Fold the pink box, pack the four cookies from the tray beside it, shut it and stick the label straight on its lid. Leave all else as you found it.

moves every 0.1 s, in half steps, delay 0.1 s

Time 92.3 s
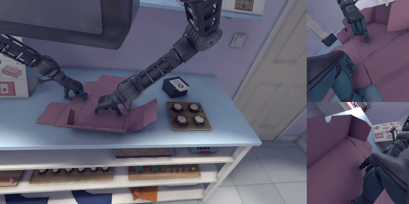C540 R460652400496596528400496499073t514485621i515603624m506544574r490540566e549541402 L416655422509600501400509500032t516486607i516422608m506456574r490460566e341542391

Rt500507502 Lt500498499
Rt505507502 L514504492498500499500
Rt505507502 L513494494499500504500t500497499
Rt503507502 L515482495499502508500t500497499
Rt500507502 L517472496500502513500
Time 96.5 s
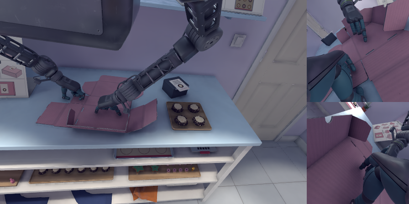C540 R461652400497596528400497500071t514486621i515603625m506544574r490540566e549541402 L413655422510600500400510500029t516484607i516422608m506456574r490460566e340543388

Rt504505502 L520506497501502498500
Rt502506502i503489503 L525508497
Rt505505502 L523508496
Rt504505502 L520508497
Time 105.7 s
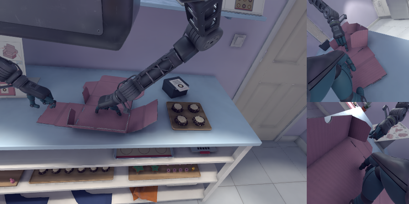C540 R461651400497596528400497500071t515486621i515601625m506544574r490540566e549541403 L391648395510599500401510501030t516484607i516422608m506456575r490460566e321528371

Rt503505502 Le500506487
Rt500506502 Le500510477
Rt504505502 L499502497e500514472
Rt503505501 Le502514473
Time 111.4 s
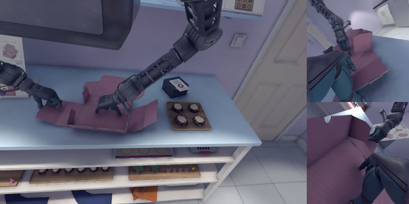C540 R461651400497596528400497500071t515486621i515601625m506544574r490540566e549541403 L400646396523597500403523502030t516484607i516422608m506456575r490460566e323536360

Rt502505501i503491502 L539430500
Rt504505501 L546434498499500502500
Rt503505502 L550438498
Rt503505502i503490503 L556446498
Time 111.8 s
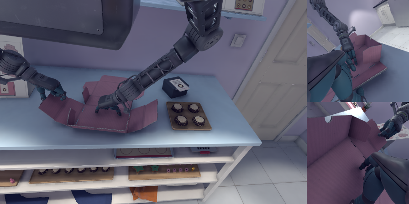C540 R461651400497596528400497500071t515487621i515602625m506544574r490540566e549541402 L408632396521598500402521502030t516484607i516422608m506456575r490460566e320529364

Rt501505502 L563452496501500498500
Rt499505501 L570460496500500496500
Rt504505501 L574466498500500496500
Rt504505502 L575474498500500496500
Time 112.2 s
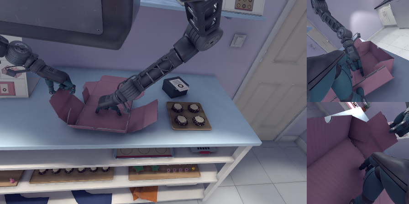C540 R461652400497596528400497500070t514487621i515601625m506544574r490540566e549541402 L421623395522598500403522502030t516484607i516422608m506456575r490460566e321531368

Rt504505502i504491502 L578482497500500494500
Rt502505502i504492502 L544492497
Rt504505502 L484502498500500500500
Rt503504501 L434512499499500504500
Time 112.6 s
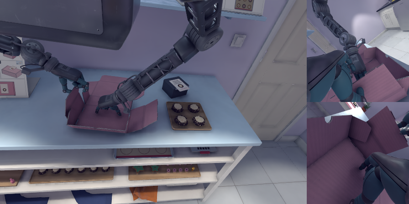C540 R461651400497596528400497500070t515487622i515602625m506544574r490540566e549541403 L432619395525597500403525502030t516484607i516422608m506456575r490460566e324534370

Rt499505501 L419522499499500504500
Rt504505501 L423532501500500504500
Rt503505501 L425540502500500504500
Rt502505502 L432548500500500504500
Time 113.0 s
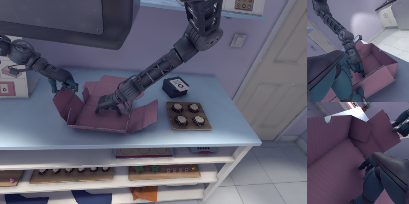C540 R461651400497596528400497500070t515487621i515602625m506544574r490540566e549541402 L417624395522598500402522502030t516484607i516422608m506456575r490460566e320529365

Rt500505502 L438554500500500504500
Rt504504502 L453546499500500504500
Rt502505501i503491502 L477526500
Rt500505501
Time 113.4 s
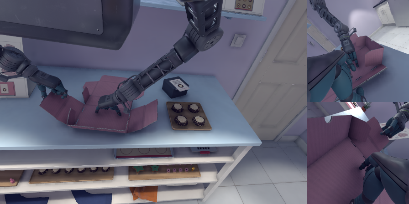C540 R461651400497596528400497500070t515487622i515601625m506544574r490540566e549541402 L406634396519598500402519502030t516484607i516422608m506456575r490460566e320530363

Rt504505501
Rt500505502i503490503
Rt505504502i504490503
Rt503505502
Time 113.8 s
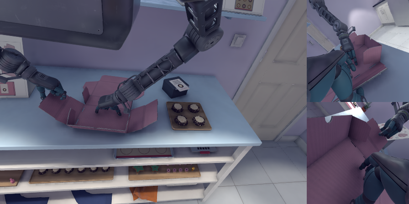C540 R461652400497596528400497500070t514487621i515601625m506544574r490540566e549541402 L406634396519598500402519502030t516484607i516422608m506456575r490460566e320530363

Rt502505501
Rt500505501
Rt504505501
Ri504491502
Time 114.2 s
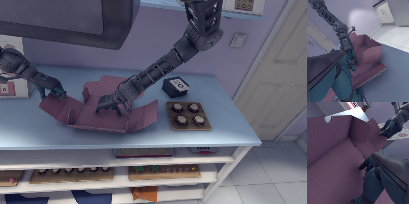C540 R461651400497596528400496500070t515487621i515601625m506544574r490540566e549541402 L406634396519598500402519502030t516484607i516422608m506456575r490460566e320530363

Rt503505502
Rt504504502
hold
Rt503505502
Ri504490502
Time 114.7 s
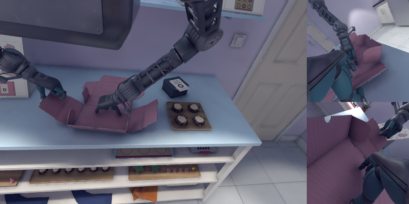C540 R461651401497596528400497500070t515487622i516601625m506544574r490540566e549541402 L405634396519598500402519502030t516484607i516422608m506456575r490460566e320530363

Rt499505501i503490502
Rt503505501
hold
Rt500505502
Rt504505502
hold
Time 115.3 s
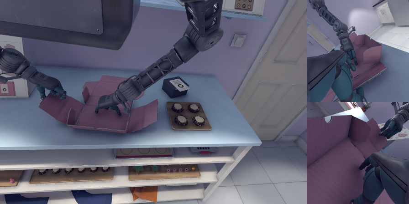C540 R461651400497596528400497500070t515487621i515601625m506544574r490540566e549541402 L405634396519598500402519502030t516484607i516422608m506456575r490460566e320530363

hold
Rt502505502
Rt504505502
Rt503505502
Rt500505501
Rt501505501
Rt504505501i504490503
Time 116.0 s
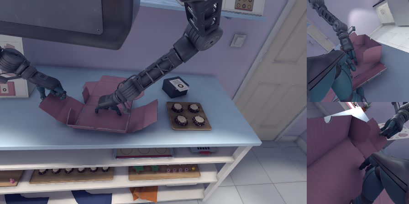C540 R461651400497596528400497500071t514486621i515601625m506544574r490540566e549541402 L405634396519598500402519502030t516484607i516422608m506456575r490460566e320530363

hold
Rt504505502
Rt500505501
Rt503505501
hold
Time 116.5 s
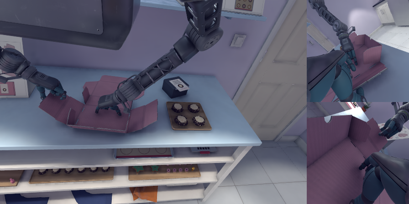C540 R461651401497596528400497500070t515487621i515601625m506544574r490540566e549541402 L406634396519598500402519502030t516484607i516422608m506456575r490460566e320530363

Rt504505502
hold
Rt499505502
Rt502505501i503490502
hold
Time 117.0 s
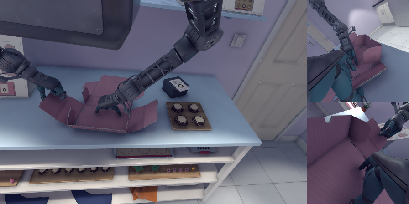C540 R461651400497596528400497500070t514487621i515601625m506544574r490540566e549541402 L406634396519598500402519502030t516484607i516422608m506456575r490460566e320530363

Rt500505501
Rt504505502
Rt503505502
Rt502505502 L494498500499500502500
Rt504505502 L469484503498500510500
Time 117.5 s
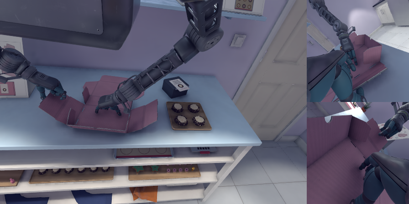C540 R461651400497596528400496500070t514487621i515601625m506544574r490540566e549541402 L405634396519598500402519502030t516484607i516422608m506456575r490460566e320529363

Rt500505502 L447464510500500517500
Rt505504502 L467438526501500515500
Rt504505501 L509422538500500511500
Rt504505501 L548428559499500508500
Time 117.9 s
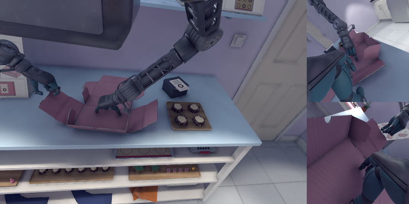C540 R461651400497596528400497500071t514487622i515601625m506544574r490540566e549541402 L399625399510599500401510502030t516484607i516422608m506456575r490460566e316520365

Rt501505501 L561448566499500508500
Rt504505502 L546474547500500506500
Rt500505502 L521490519
Rt504505502
